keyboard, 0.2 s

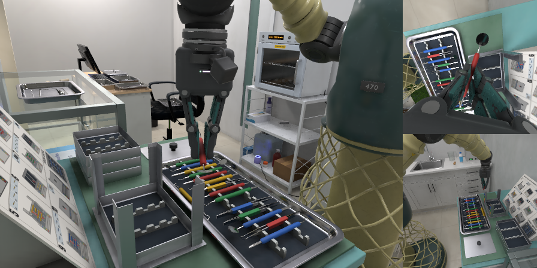R 6 169 410, 1 100 -1, -100 0 -6, 9. Camera 375, 1 35 94, 100 -3 0

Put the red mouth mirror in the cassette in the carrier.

> a57 w6 q12 x3
